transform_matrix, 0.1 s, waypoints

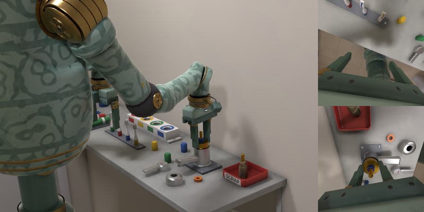R 498 -131 85, 0 0 -100, -100 -2 0, 43. L 357 171 128, 0 0 -100, 0 -100 0, 110. Base. Camera -538 -1107 669, 63 71 -31, 73 -68 -7
right matrix: 0.022 -1.000 -0.002 0.498 -1.000 -0.022 0.002 -0.131 -0.002 0.002 -1.000 0.085; gripper: 0.043
left matrix: 1.000 0.001 -0.005 0.357 0.001 -1.000 0.003 0.171 -0.005 -0.003 -1.000 0.128; gripper: 0.110
base: 0.000 0.000 0.000

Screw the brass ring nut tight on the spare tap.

right matrix: 0.029 -1.000 -0.002 0.499 -1.000 -0.029 0.002 -0.132 -0.002 0.002 -1.000 0.085; gripper: 0.033
left matrix: 1.000 0.000 0.000 0.358 0.000 -1.000 0.000 0.171 0.000 0.000 -1.000 0.128
base: 0.000 0.000 -0.001
